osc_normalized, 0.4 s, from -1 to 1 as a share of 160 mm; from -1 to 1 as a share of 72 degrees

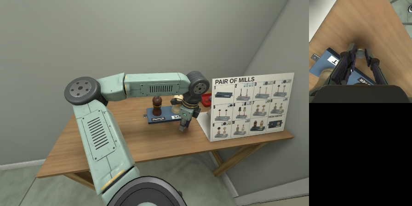R 531 -210 906, 0 0 -100, -70 71 0, 24. Base. Head -9 41. Camera 239 -13 1339, 74 -12 -66, -16 -99 0

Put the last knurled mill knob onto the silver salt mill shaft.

[0.163, -0.005, 0.513, -0.002, 0.005, 0.179, 0.76, 0.000, 0.000, 0.000, 0.000, 0.000]
